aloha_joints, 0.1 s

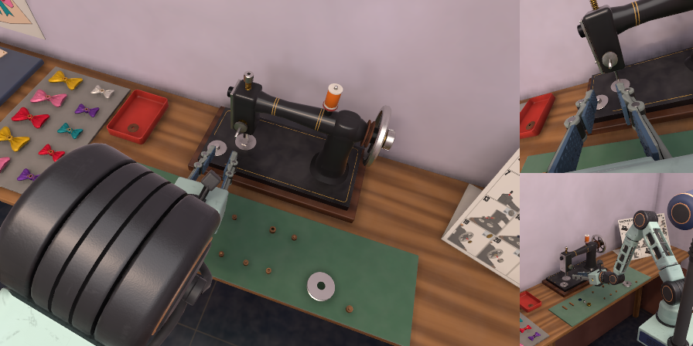R joints 22 46 19 128 -9 -60 -9, 649 -4 121, 94 8 -34, 6 -100 -6, 35. Torso joints 378. Base. Camera 243 -183 750, 53 12 -84, 31 -95 6
[0.376, 0.807, 0.324, 2.232, -0.156, -1.056, -0.155, 0.25, 0.378, 0.000, 0.000, 0.000]

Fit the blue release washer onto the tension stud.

[0.395, 0.717, 0.342, 2.221, -0.181, -0.789, -0.101, 0.25, 0.378, 0.000, 0.000, 0.000]
